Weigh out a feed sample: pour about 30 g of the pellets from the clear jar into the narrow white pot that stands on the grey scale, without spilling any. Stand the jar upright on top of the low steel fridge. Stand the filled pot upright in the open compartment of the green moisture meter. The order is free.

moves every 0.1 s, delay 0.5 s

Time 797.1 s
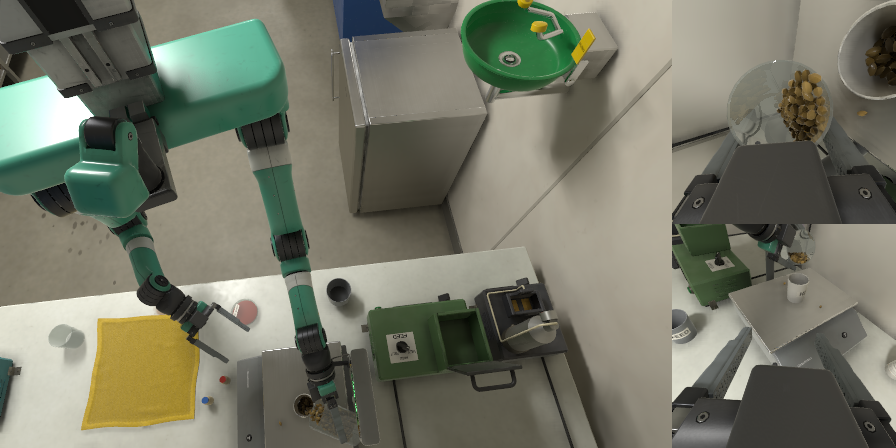C564 R435764289575549455449500414080e357737368 L502773239525558422472581551071e471725345

L485478514485493515500
L482481523486493517500
L480484531488494518500
L478490542491495519500
L478495550494495519500
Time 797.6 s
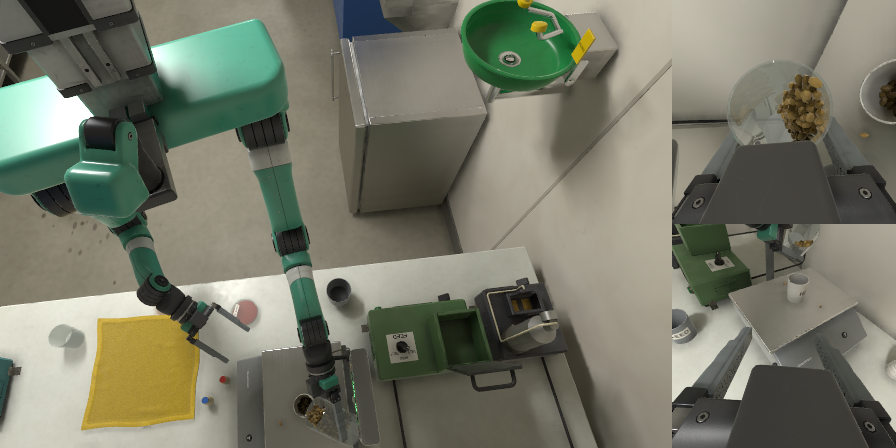C564 R435764289575549456449500414080e357737368 L499764239521549415450580534071e470728349

L479500557497494520500
R501500499 L482504561499494519500
R507501493500501500500 L486508562502493519500
R516503486 L489512562504492518500
R528504476501503501500 L491516558505490518500
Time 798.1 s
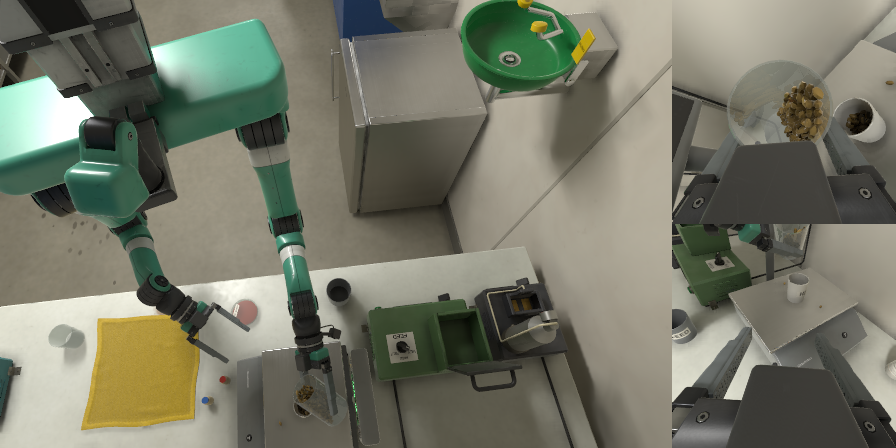C564 R436764289575549456449500414080e357737368 L490757252518538409427567514071e465736365

R537505469502504502500 L492521554506490518500
R544505465502505503500 L492526547508489518500
R546505464502506504500 L492531541509489518500
R547505464503507505500 L491536534510490517500
R546507465504508506500 L490539530511490516500
